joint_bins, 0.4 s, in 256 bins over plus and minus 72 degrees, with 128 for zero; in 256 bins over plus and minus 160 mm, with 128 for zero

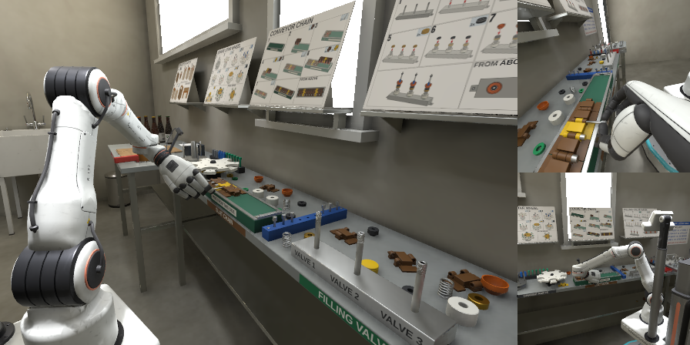R joints -46 18 101 -85 112 150, 560 181 43, 65 -27 -71, -37 -93 0, 0, tips 25 52 154, 26 79 156, 9 64 89, -14 61 80, -31 59 73. Torso joints 267. Base. Camera -39 -573 364, 72 64 -25, 67 -75 1

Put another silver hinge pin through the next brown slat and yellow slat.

129 129 126 129 128 127 1 128 128 128 128 128 128 128 128 128 128 128 128 128 128 128 128 128 128 128
